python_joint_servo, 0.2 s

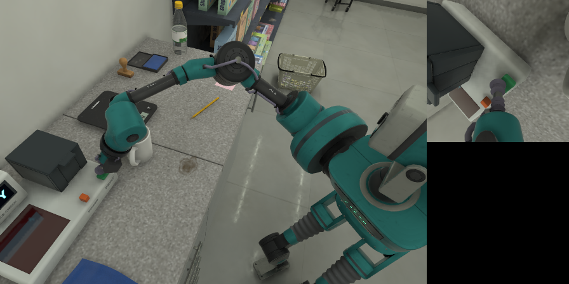R joints -15 139 22 67 -59 45 95, 626 -370 69, 51 -15 -85, -86 -8 -50, 40. Torso joints 319. Camera 558 69 627, -33 -56 -76, -90 44 7
arm.servo_j([-0.262, 2.427, 0.391, 1.166, -1.025, 0.780, 1.662])
arm.gripper.move(0.040)
torso.move(0.319)

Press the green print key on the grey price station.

arm.servo_j([-0.270, 2.429, 0.388, 1.171, -1.028, 0.768, 1.669])
